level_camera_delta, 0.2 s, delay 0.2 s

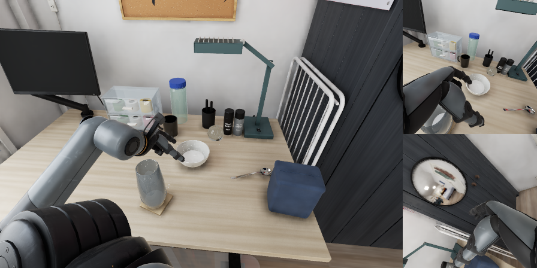R 447 280 201, -31 7 95, 93 24 28, 96, tips 17 -13 122, 29 106 124, 6 107 125, -18 107 121. L -83 416 466, 64 75 18, 42 -14 -90, 54, tips 17 1 124, 28 -94 125, 6 -44 75, -13 -40 67. Camera 651, 0 60 80, 100 0 0

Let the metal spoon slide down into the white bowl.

R500500500500500500500 L594512531479506516486t499490492i499510492m500500500r500500500
